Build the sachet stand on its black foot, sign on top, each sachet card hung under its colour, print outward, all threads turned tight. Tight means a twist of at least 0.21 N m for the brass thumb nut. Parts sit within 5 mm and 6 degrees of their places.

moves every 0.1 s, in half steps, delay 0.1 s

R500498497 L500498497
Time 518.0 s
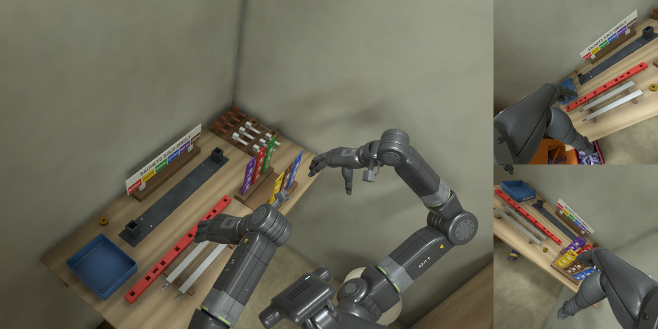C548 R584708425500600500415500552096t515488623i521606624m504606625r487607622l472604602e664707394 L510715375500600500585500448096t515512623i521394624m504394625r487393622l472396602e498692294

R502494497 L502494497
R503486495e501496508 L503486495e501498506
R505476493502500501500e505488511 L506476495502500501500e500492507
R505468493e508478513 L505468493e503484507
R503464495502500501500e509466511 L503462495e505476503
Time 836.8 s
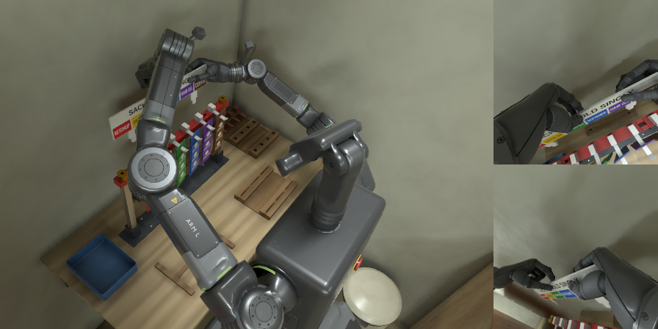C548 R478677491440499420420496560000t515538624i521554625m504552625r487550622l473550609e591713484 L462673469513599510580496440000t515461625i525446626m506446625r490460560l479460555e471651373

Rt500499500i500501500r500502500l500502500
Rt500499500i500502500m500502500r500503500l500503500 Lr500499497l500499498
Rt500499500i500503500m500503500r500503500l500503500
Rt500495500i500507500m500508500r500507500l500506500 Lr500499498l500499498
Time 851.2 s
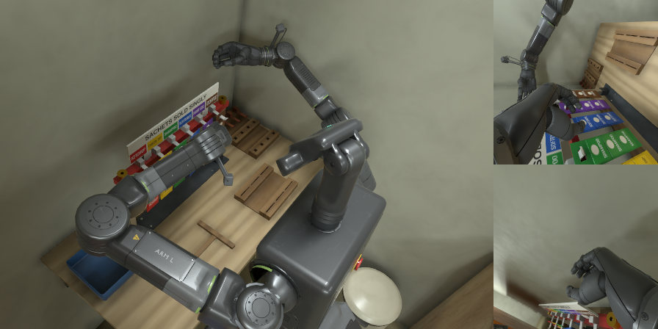C548 R502672510440498420420496560024t515527625i521566626m504566625r487567622l472569609e602708485 L496708452457579544429500430024t515472624i524434625m506434625r490460566l478461559e451665353

L485498513
L481498511e504496505
L481498511
L481496511
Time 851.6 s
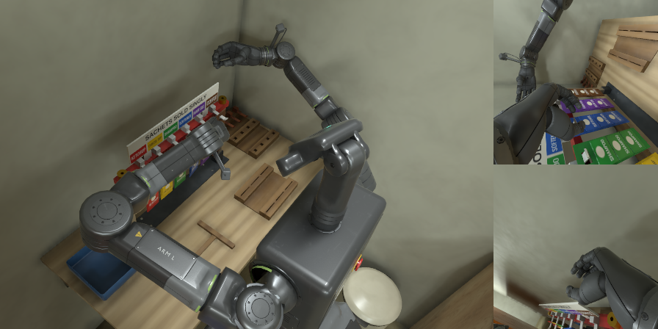C548 R502672510440498420420496560024t515527625i521566626m504566625r487567622l472569609e602708485 L493709455457579544429500430024t515472624i524434625m506434625r490460566l478461559e451664354

L483496509
L483496509
L483498509
L488498506
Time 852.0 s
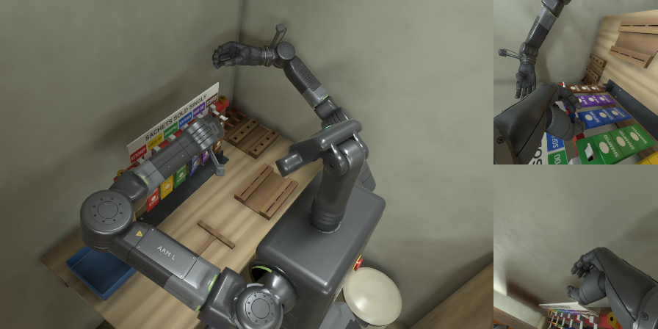C548 R502672510440498420420496560024t515527625i521566626m504566625r487567622l472569609e602708485 L489708458457579544429500430024t515472624i524434625m506434625r490460566l478461559e451665354

L500498497
L518496484
L536496473
L552498462
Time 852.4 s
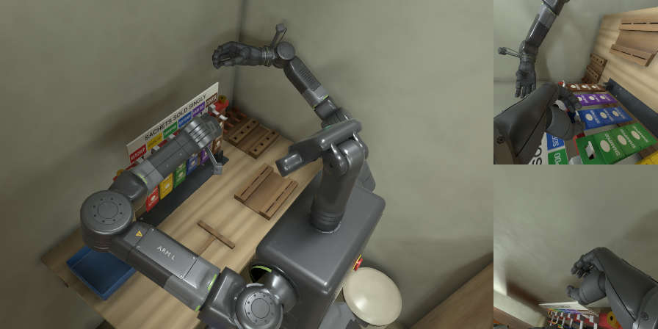C548 R502672510440498420420496560024t515527625i521566626m504566625r487567622l472569609e602708485 L490708457457579544429500430024t515472624i524434625m506434625r490460566l478461559e451665354

L559498457
L560498455e505484504
L557498456
L555498459
